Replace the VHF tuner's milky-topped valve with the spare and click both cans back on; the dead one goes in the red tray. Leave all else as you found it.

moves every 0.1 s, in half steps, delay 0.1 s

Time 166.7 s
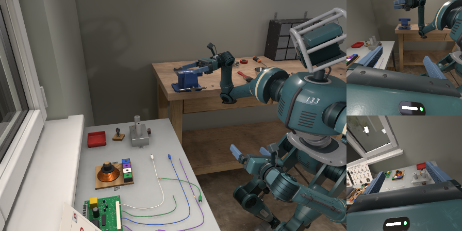C529 R516605556410514460461513591110e581661615 L564640444476508597595522522110e645669398

hold
R500496500 L500496500
R500488500e500488500 L500488500e500488500
R500478500e502478499 L500476500e500476500
R500466500e502466499 L500466500e500464500
R500456500e498456501 L500458500e500458500
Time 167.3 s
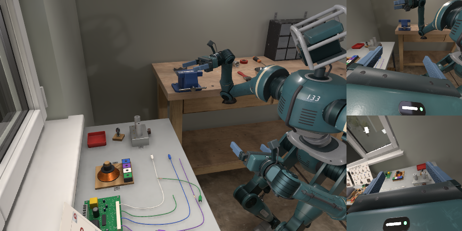C529 R516601556410514460461513591110e581656615 L564635444476508597595522522110e644664398

R500446500e494446502 L500448500e497454499
R500448500e495448504 L500448500e497454499
R500456500e498454501 L500454500e499456498
R500460500e500460500 L500460500e500458500
R500460500e500460500 L500460500e500460500
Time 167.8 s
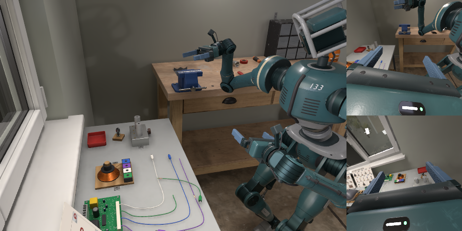C529 R516588556410514460461514591110e580643616 L564622444476508597595522522110e644652398

R500460500e500460500 L500460500e500460500
R500460500e500460500 L500458500e500460500
R500462500e502462499 L500462500e500460500
R500460500e500460500 L500460500e500460500
R500462500e502462499 L500464500e501462502
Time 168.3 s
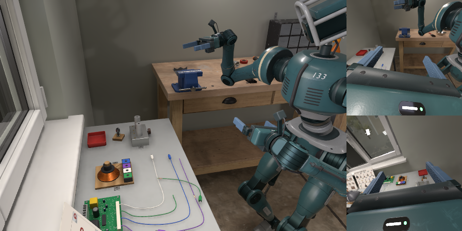C529 R516577556410514460461513591110e580632616 L564612444476508597595522522110e644641398

R500458500e500460500 L500460500e500460500
R500460500e500460500 L500460500e500460500
R500460500e500460500 L500458500e500460500
R500462500e502462499 L500462500e500460500
R500460500e502462499 L500460500e500460500
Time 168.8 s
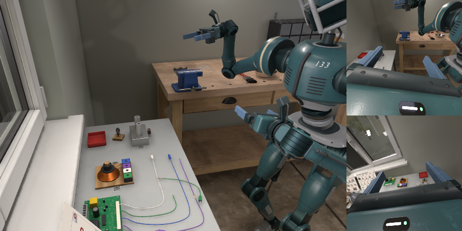C529 R516566556410514460461513591110e580622616 L564601444476508597595523522110e644630398

R500462500e501464497 L500462500e503460501
R500470500e507470495 L500470500e503462503
R500480500e507482495 L500482500e503474503
L500492500
hold
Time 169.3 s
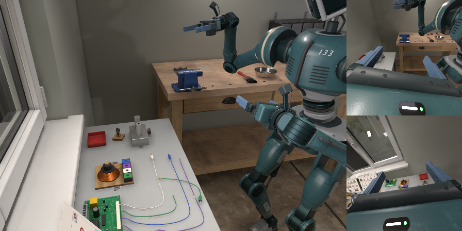C529 R516559556410514460461513591110e581615615 L564594444476508597595522522110e645623398

hold
hold
hold
B501500500
B507499504
B519496511
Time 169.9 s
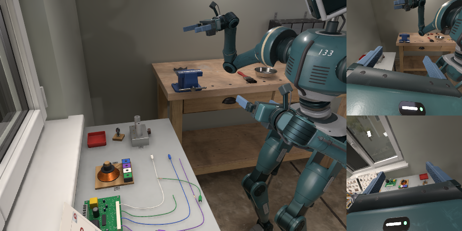C529 R516559556410514460461513591110e580615614 L564594443476508597595523522110e644623398

B532494520
B544492527
B554491532
B559490534
B561490536
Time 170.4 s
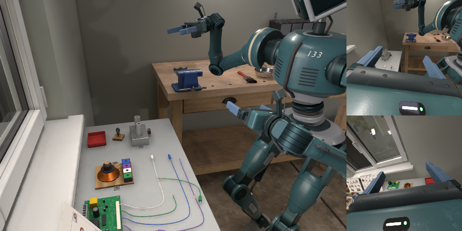C529 R492559536414514452453513587110e547615598 L550594428467508594592523531110e632623389

B560490536
B556491534
B549492529
B538493523
B526495516
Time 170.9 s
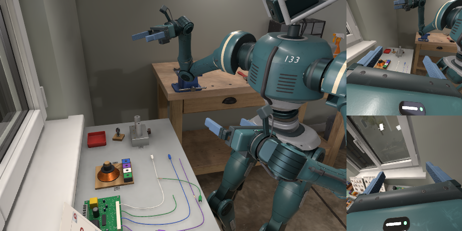C529 R461559504420514441443513581110e511615575 L532594405456508589588522542110e620623378

B512498508
hold
hold
hold
hold
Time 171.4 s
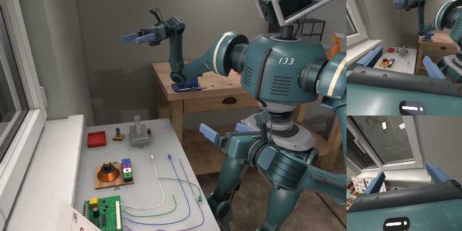C529 R458559500421514440441513580110e507615572 L531594402454508588587523543110e619623376

hold
hold
R483540516504506494460
R466582532506514489460
R463600540507518486460
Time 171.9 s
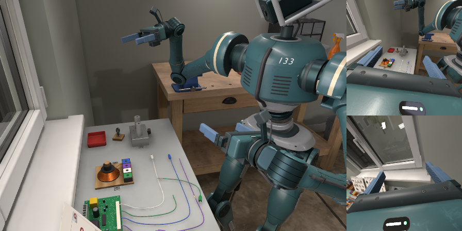C529 R455565502420517442444514582100e512621571 L531594402454508588587522544110e619623376

R470600541508518483460
R476604541508518483467
R480606539508518483500
R488606538508520483500e564538492
R494606537510520483500
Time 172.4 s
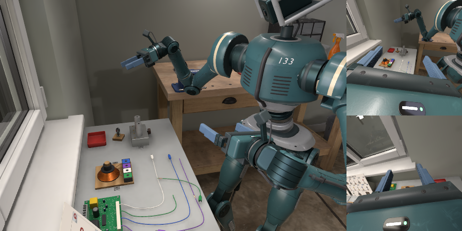C529 R448593512415533458461515591055e529634570 L531594402454508588587522544110e619623376

R501606534510518483500e567510515
R506608534510520483500e569504519
R510608535508520483500e564512503
R514606533508520483500e561520489
R520606533509520481500e558520484
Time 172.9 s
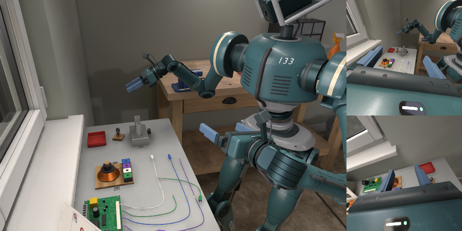C529 R449622522416548477480511597054e547638571 L531594402454508588587522544110e619623376

R524606531509520481500e555516481
R527606528510520483500e553516477
R531606526510520483500e550516474
R534604525509522481500e546516470
R534596523509520481500e539514470
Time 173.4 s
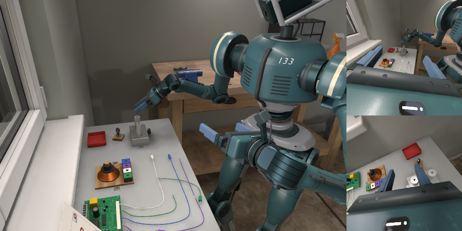C529 R456650530422563497500504600054e561642565 L531594402454508588587522544110e619623376

R521560515506512489500
hold
R501502502
R500500500
R497506499500500500494
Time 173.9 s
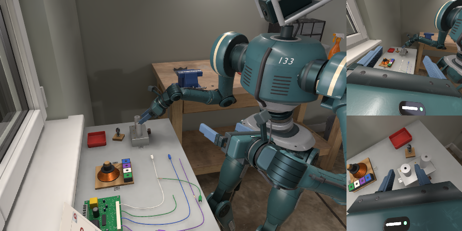C529 R460661532427568506508500600054e565643562 L531594402454508588587522544110e619623376

R482538503
R468568507
R467564505
R477542501e487510486
R487520501
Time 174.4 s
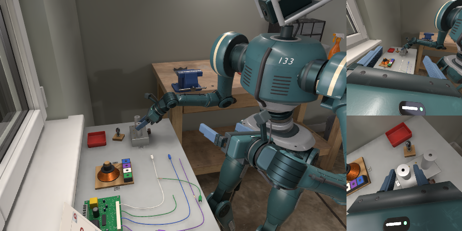C529 R454673533427568506508500600048e562645560 L530594402454508588587522544110e619623376

hold
hold
R500500500500500500474
hold
hold
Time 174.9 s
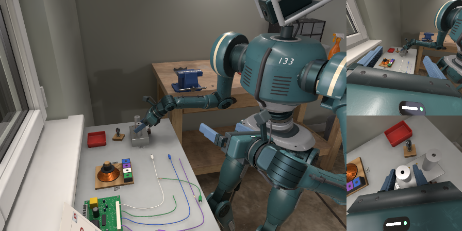C529 R453674533427568506508500600036e562645560 L531594402454508588587522544110e619623376

hold
hold
hold
hold
R500500500500500500490
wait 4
R500476500
R502450499
R503418501e476494515
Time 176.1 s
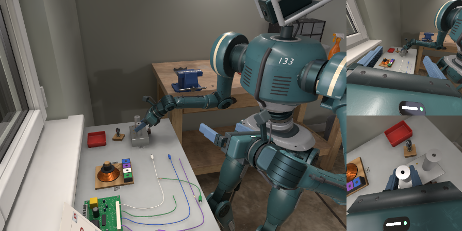C529 R453671533427568506508500600029e561644561 L530594402454508588587522544110e619623376

R500408500e467494514
R499436498
R500476500
hold
hold
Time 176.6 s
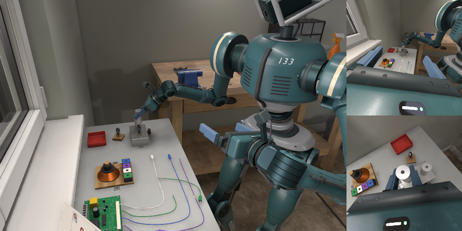C529 R453656533427568506508500600029e556643564 L531594402454508588587522544110e619623376

R529484507500498500500
R561476515500494500500
R571510518500492500500e588474517
R561558515500494500500e597478498
R546588511500494500500e588482487
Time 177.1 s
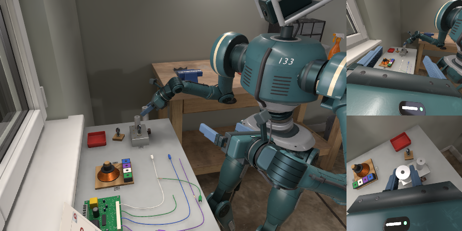C529 R465657536427568503504500600029e573638567 L531594402454508588587523543110e619623376

R534598509e566488481
R524604505500496500500e544496477
R516598502e521498489
R509572501e504496500
R504542500e496498506
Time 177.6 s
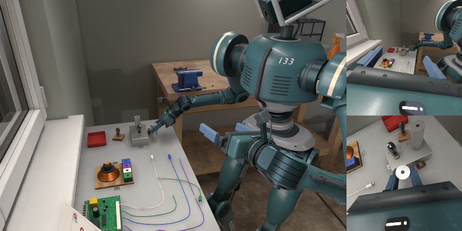C529 R472682538427568500500500600029e583637563 L530594402454508588587522544110e619623376

R502518499e496498506
Re497500503
hold
hold
R500502500499500498515
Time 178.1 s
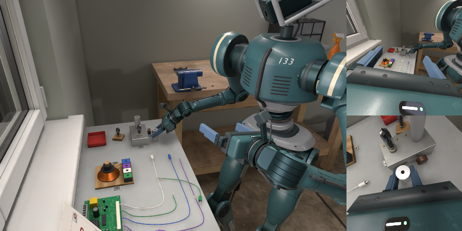C529 R473686538427568500500500600029e582637564 L531594402454508588587522544110e619623376

hold
hold
hold
R512478502
R533442501e534474509
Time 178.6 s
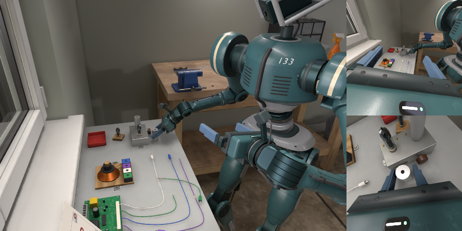C529 R473684538427568500500500600044e583636565 L530594402454508588587522544110e619623376

R533416506500502500508e534470514
R509410511500508500500
R473420523500514500500
R438436533500516500500
R417458540500518500500e409532511
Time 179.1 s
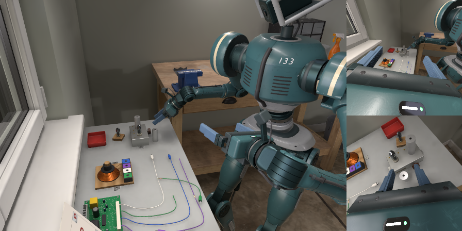C529 R471663543427568506509500600052e579633570 L531594402454508588587522544110e619623376

R408484544500520500500e404536495
R416516538500518500496
R431554527501512502500
R450568515
R468556507
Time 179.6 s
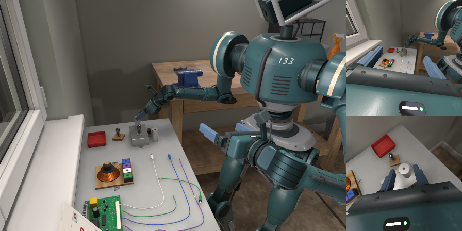C529 R451670551428568515521500598048e561640567 L530594402454508588587522544110e619623376

R484532503500500500500
hold
hold
R500502500502500499475
R500502500
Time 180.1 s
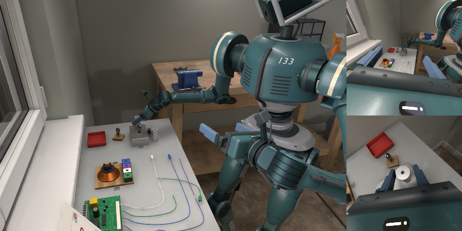C529 R449674551429568516522500598048e559641566 L531594402454508588587522544110e619623376

R500500500500500500500
hold
hold
hold
hold
R500500500500500500490
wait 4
R500478500e500500500
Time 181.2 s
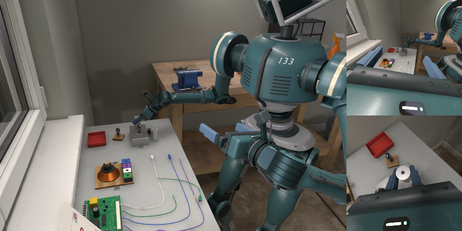C529 R449674551429568516521500598029e559641566 L531594402454508588587522544110e619623376

R500452500e494496507
R502418499e484488520
R502406499e475484524
R500436500
R498478501
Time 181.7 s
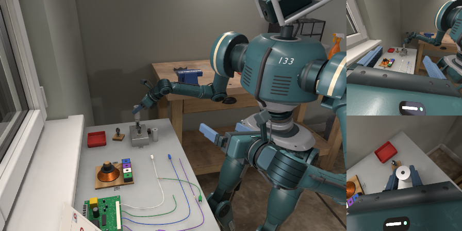C529 R449656551429568516521500598029e555639570 L531594402454508588587522544110e619623376

R498498501
hold
R504496500
R527480508500504500500
R554468514500506500500
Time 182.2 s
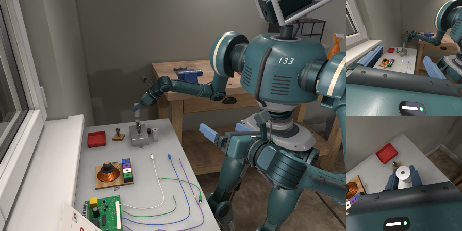C529 R451654552429568517523500597029e557638571 L530594402454508588587522544110e619623376

R571490518500506500500
R574524521500506500500e590494488
R564554518e593496473
R552570515500504500500
R541582511500504500500
